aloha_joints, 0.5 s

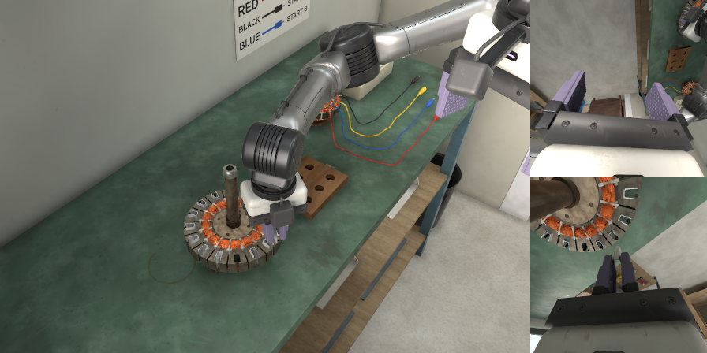R joints 67 31 -67 72 68 -94 140, 630 -229 141, -1 0 -100, -97 23 1, 12. L joints 100 11 -68 79 96 -115 71, 531 11 470, 0 0 -100, 0 -100 0, 94. Torso joints 368. Base. Camera 912 208 746, -38 -63 -68, -85 52 0
[1.743, 0.193, -1.186, 1.376, 1.668, -2.010, 1.239, 1.00, 1.165, 0.538, -1.166, 1.263, 1.193, -1.643, 2.448, 0.12, 0.368, 0.000, 0.000, 0.000]

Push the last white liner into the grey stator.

[1.742, 0.194, -1.186, 1.378, 1.667, -2.009, 1.239, 1.00, 1.229, 0.377, -1.164, 0.834, 1.149, -1.556, 2.374, 0.10, 0.369, 0.000, 0.000, 0.000]
